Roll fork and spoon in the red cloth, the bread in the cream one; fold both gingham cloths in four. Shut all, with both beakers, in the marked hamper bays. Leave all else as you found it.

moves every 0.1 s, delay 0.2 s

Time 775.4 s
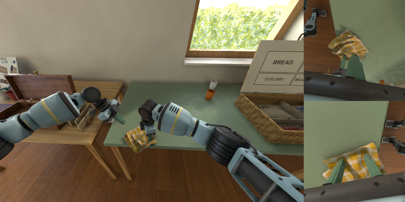C539 R496638339500600500523500403049e560582296 L465615344554584497515494599000e386571286 E503539

L522524518496495492500
L521523516497495493500e522513509
L516521510
L511517504500499499500
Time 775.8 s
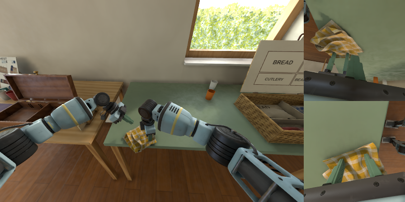C539 R496638339500600500523500403049e560582296 L474624353565576497507499600000e396579290 E503539

L506510500
L502504500
hold
hold
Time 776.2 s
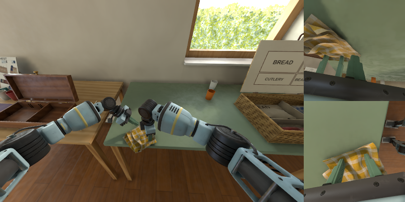C539 R496638339500600500523500403049e560582296 L480631355568573497504500600000e401583292 E503539

hold
L500501500
L500503500
L500504500
L501505500
L501505500
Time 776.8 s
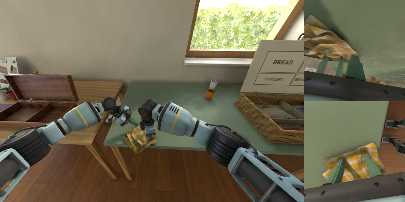C539 R496638339500600500523500403049e560582296 L480632355568573497504500600000e401583292 E503539

L501505500
L501505500500501500500
L501505500
L500505500
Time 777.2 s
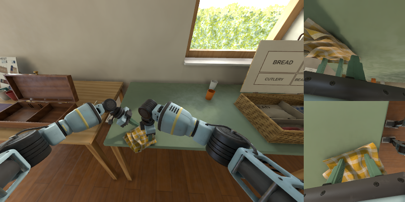C539 R496638339500600500523500403049e560582296 L480634355568573497504500600000e401584292 E503539

L500504501
hold
R500500501 L500500500
hold
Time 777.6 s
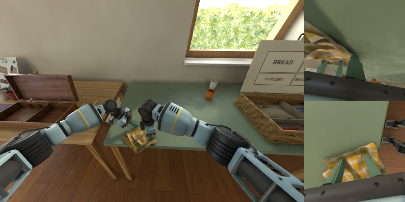C539 R496638339500600500523500403049e560582296 L480635355568573497505500600000e402585292 E503539

hold
hold
R500501500
hold
hold
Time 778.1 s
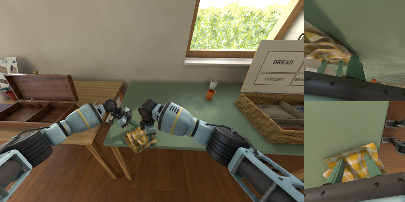C539 R496638339500600500523500403049e560582296 L480635355568573497505500600000e402585292 E503539

L500502500
hold
L499502500499499499500
hold
L500502500500500500500
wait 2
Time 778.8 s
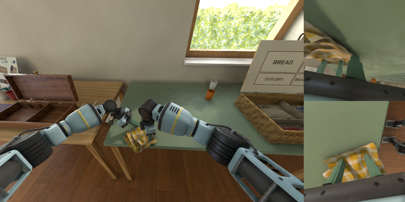C539 R496638339500600500523500403049e560582296 L480635355569573497504500600000e402585291 E503539

R499501500500499500500
R497501501500498500500
R496501501500497500500
R495501501500496500500
R494501501500496500500
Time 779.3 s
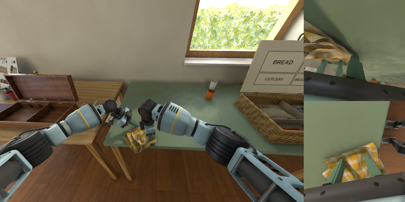C539 R495638339500600500525500403049e560582296 L480635355569573497504500600000e402585291 E503539

R494501501500496500500
R494501501500496500500
R495501501500496500500
R495501501500496500500
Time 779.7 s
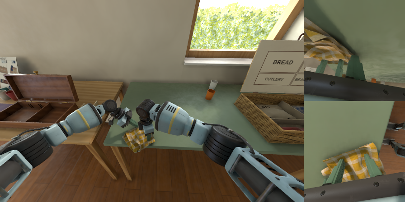C539 R493638339500600500531500405049e558582296 L480635355569573497504500600000e402585291 E503539

R495501502500496500500
R494501502500496500500
R494501501500496500500
R495501500500497500500
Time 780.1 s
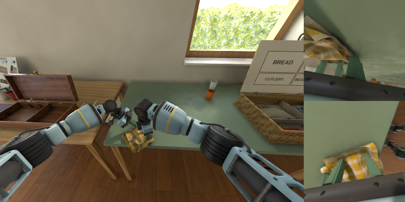C539 R491638340500600500536500407049e555581296 L480635355569573497504500600000e402585291 E503539

R497501501500498500500
hold
R500501501500499500500
R500501500
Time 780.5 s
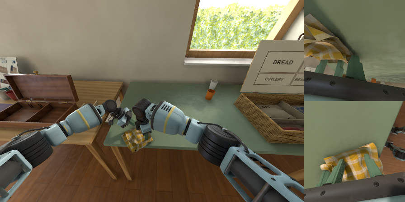C539 R489638340500600500540500408049e553580296 L480635355569573497504500600000e402585291 E503539

hold
L499501500500500500520
L495494501500500501500
L490486501
L485476501501501502500
